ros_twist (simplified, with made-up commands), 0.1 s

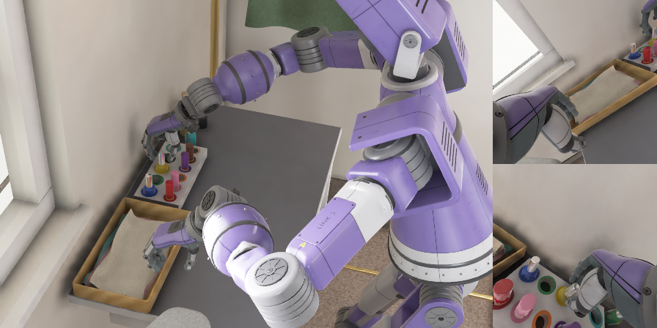R 605 -167 72, 1 0 -100, 100 0 1, 28, tips 15 25 124, 24 68 125, 6 68 126, -10 41 62. L 441 215 118, 1 0 -100, -100 0 -1, 42, tips 15 -18 124, 21 -75 125, 4 -75 125, -12 -76 122. Base. Camera 66 1254 1281, 17 -76 -63, -97 -25 4

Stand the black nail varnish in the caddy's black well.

right_twist: {linear: {x: 0.000, y: 0.000, z: 0.000}, angular: {x: 0.00, y: 0.00, z: 0.00}}
right_gripper: {position: 0.029}
right_thumb: {thumb_x: 0.000, thumb_y: 0.000, thumb_z: 0.000}
right_index: {index_x: 0.000, index_y: 0.000, index_z: 0.000}
right_middle: {middle_x: 0.000, middle_y: 0.000, middle_z: 0.000}
right_ring: {ring_x: 0.001, ring_y: 0.002, ring_z: 0.018}
left_twist: {linear: {x: 0.000, y: 0.000, z: 0.000}, angular: {x: 0.00, y: 0.00, z: 0.00}}
left_gripper: {position: 0.042}
left_thumb: {thumb_x: 0.000, thumb_y: 0.000, thumb_z: 0.000}
left_index: {index_x: 0.000, index_y: 0.000, index_z: 0.000}
left_middle: {middle_x: 0.000, middle_y: 0.000, middle_z: 0.000}
left_ring: {ring_x: 0.000, ring_y: 0.000, ring_z: 0.000}
cmd_vel: {linear: {x: 0.000, y: 0.000}, angular: {z: 0.00}}
